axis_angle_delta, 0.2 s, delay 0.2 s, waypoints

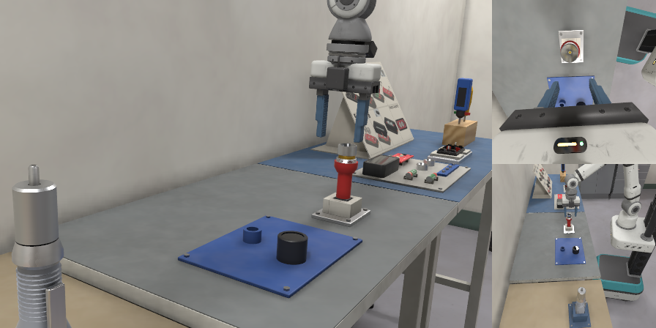R 483 189 971, 1 0 -100, -96 -27 -1, 59. Camera -62 930 1121, 71 -67 -23, -68 -73 4

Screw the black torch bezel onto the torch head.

position: -3.2 8.9 -3.2; rotation: -0.01 0.00 1.00 33.7
